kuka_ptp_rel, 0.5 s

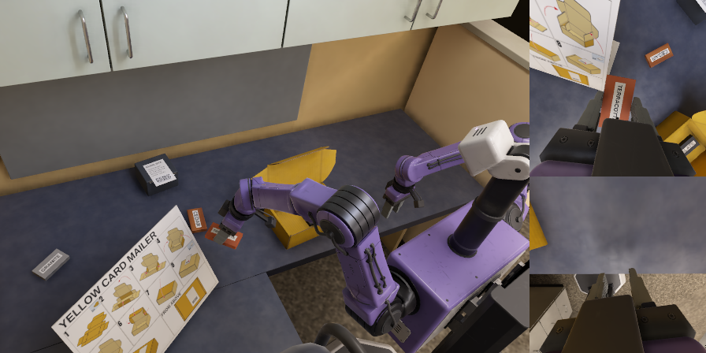R joints 135 62 32 136 -65 -77 84, 359 -238 72, 0 0 -100, 1 -100 0, 40. L joints 166 15 -7 116 -27 -40 60, 497 368 201, 29 19 -94, 55 -84 0, 51. Torso joints 655. Base. Camera -123 793 1188, 53 -47 -71, -57 -81 11

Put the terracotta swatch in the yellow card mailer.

R: PTP_REL {A1 0.03, A2 -0.28, A3 0.13, A4 0.13, A5 0.08, A6 0.01, A7 0.32}
L: PTP_REL {A1 -5.25, A2 -17.64, A3 14.48, A4 0.60, A5 1.64, A6 4.57, A7 8.75}
L: GRIP(42.0)
